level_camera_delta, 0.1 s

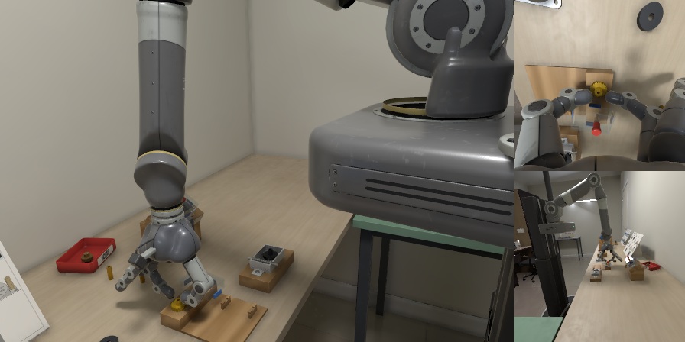R -174 461 612, 0 100 0, -89 0 46, 20, tips 0 -23 158, 30 124 157, 0 20 161, -30 124 157. Base. Camera 512, -1 31 95, 100 3 0

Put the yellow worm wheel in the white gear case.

R500506500500500500501t500500500i500500500m500500500r500500500 B500500500
